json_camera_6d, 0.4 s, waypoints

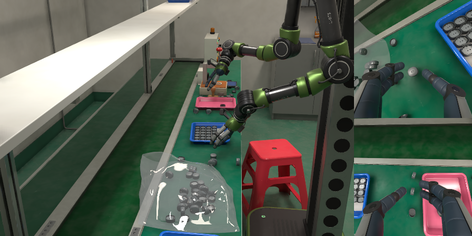R 173 -168 2099, -51 80 32, 2 -36 93, 26, tips 0 -22 145, 12 21 147, -12 21 147. L 168 107 1638, -61 74 29, 47 5 88, 36, tips 0 27 146, 12 -26 147, -12 -26 147. Base. Camera 749, -2 -93 -36
{"right": {"position": [0.173, -0.168, 2.099], "rotation": [-0.859, -0.484, -0.165, 0.021, -0.357, 0.934], "gripper": 0.026, "thumb": [0.000, -0.022, 0.145], "index": [0.012, 0.021, 0.147], "middle": [-0.012, 0.021, 0.147]}, "left": {"position": [0.168, 0.107, 1.638], "rotation": [-0.632, -0.675, 0.381, 0.475, 0.051, 0.879], "gripper": 0.036, "thumb": [0.000, 0.027, 0.146], "index": [0.012, -0.026, 0.147], "middle": [-0.012, -0.026, 0.147]}, "base": [0.000, 0.000, 0.000]}

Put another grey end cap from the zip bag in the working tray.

{"right": {"position": [0.173, -0.168, 2.099], "rotation": [-0.859, -0.484, -0.165, 0.021, -0.357, 0.934], "gripper": 0.026, "thumb": [0.000, -0.022, 0.145], "index": [0.012, 0.021, 0.146], "middle": [-0.012, 0.021, 0.146]}, "left": {"position": [0.173, 0.110, 1.630], "rotation": [-0.748, -0.663, -0.035, 0.126, -0.193, 0.973], "gripper": 0.038, "thumb": [0.000, 0.027, 0.146], "index": [0.012, -0.026, 0.147], "middle": [-0.012, -0.027, 0.147]}, "base": [0.000, 0.000, 0.001]}
